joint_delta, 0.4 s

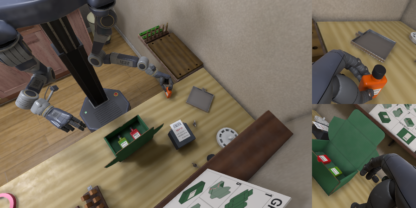R joints -1 -15 25 133 50 -69 -41, 396 -185 187, 42 20 -88, 80 38 47, 55, tips 15 11 124, 24 82 126, 6 82 125, -10 41 66, -21 39 59. L joints 74 -18 -34 106 8 -34 42, 454 376 59, 73 -20 -65, -26 -97 0, 17, tips 16 -30 124, 24 -62 125, 7 -62 125, -10 -40 59, -21 -40 54. Torso joints 658. Base. Camera 777 -69 953, -29 32 -90, 62 78 7

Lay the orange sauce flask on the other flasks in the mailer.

R500500500500500500500499t500500500m500500500r500500500l500500500 L508527459598449386565486t502478493i498509497m499512495r500499497l500499498 B500500500
